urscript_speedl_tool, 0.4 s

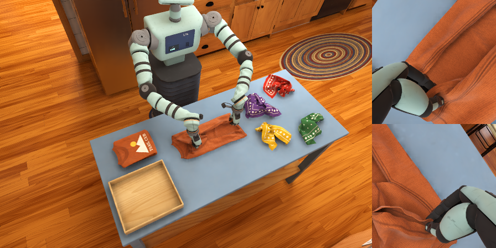R 78 1201 703, -22 92 34, 51 40 -76, 0, tips 10 37 102, 14 47 105, 4 47 104. L 302 1213 864, -22 86 46, -37 -51 78, 0, tips 13 -37 102, 16 -48 105, 3 -44 103. Base. Camera 2098, 2 82 57, 100 -3 0

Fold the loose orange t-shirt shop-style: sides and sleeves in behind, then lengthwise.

speedl(in_tool([-0.001, 0.012, 0.002, 0.03, 0.00, 0.00]), a=5) # right
rq_move(255) # right
set_thumb([0.000, 0.000, 0.000]) # right
set_index([0.000, 0.000, 0.000]) # right
set_middle([0.000, 0.000, 0.000]) # right
speedl(in_tool([0.001, -0.005, 0.000, -0.05, 0.00, 0.00]), a=5) # left
rq_move(255) # left
set_thumb([0.000, -0.003, -0.002]) # left
set_index([0.000, 0.000, 0.000]) # left
set_middle([0.001, 0.004, 0.000]) # left
set_base([0.000, 0.000, 0.000])
